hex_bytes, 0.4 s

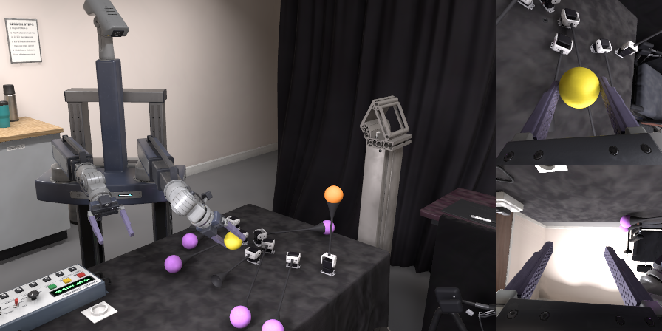R -390 594 1213, 49 47 -74, 83 -1 55, 80. L -39 649 1301, 60 70 39, 80 -52 -31, 58. Camera 793, 0 29 96, 100 -1 0

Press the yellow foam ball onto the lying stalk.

8008008008008008000005966F562693F802B50666
